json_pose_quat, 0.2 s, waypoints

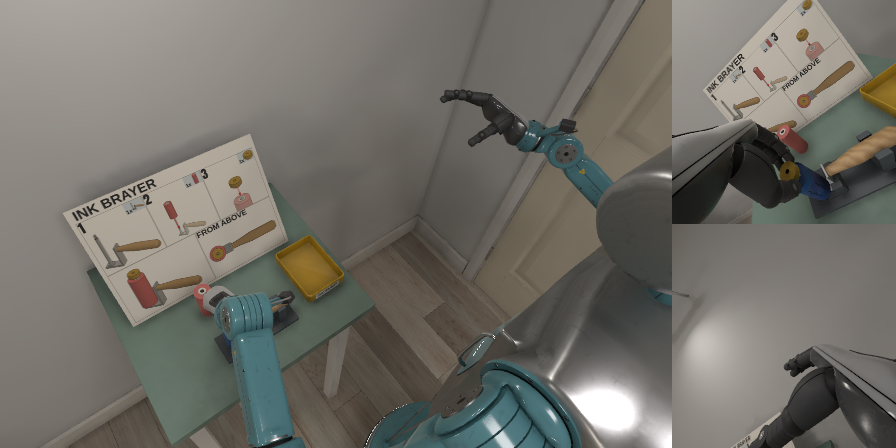R 466 -190 418, 30 95 4, 93 -30 19, 96, tips 15 -12 123, 21 106 124, 4 106 125. L 490 353 124, -1 0 -100, -98 -19 1, 21, tips 14 -28 124, 24 -64 125, 6 -64 125. Base. Camera 77 450 976, 45 -40 -80, -60 -80 6
{"right": {"position": [0.466, -0.190, 0.418], "rotation": [0.369, -0.516, -0.463, -0.619], "gripper": 0.096, "thumb": [0.015, -0.012, 0.123], "index": [0.021, 0.106, 0.124], "middle": [0.004, 0.106, 0.125]}, "left": {"position": [0.490, 0.353, 0.124], "rotation": [0.003, 0.771, -0.637, -0.003], "gripper": 0.021, "thumb": [0.014, -0.028, 0.124], "index": [0.024, -0.064, 0.125], "middle": [0.006, -0.064, 0.125]}, "base": [0.000, 0.000, 0.000]}

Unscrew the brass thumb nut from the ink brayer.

{"right": {"position": [0.466, -0.191, 0.419]}, "left": {"position": [0.490, 0.352, 0.124], "rotation": [0.000, 0.906, -0.424, -0.001], "gripper": 0.006, "thumb": [0.016, -0.036, 0.123], "index": [0.023, -0.060, 0.125], "middle": [0.006, -0.060, 0.124]}}
